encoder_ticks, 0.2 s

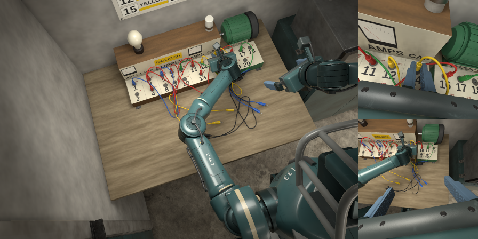R joints 149 26 -104 110 -67 76 64, 400 -41 1260, 53 8 -84, 26 -96 7, 110. L joints 85 11 -102 63 -138 52 75, 709 52 945, 76 -1 -65, -1 -100 1, 11. Torso joints 412. Base. Camera 80 329 2051, 34 -3 -94, -30 -95 -8
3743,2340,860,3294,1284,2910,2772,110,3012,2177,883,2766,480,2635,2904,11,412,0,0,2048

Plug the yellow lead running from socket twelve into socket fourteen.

3742,2340,859,3293,1284,2910,2772,110,3000,2173,881,2756,470,2626,2909,0,412,0,0,2048
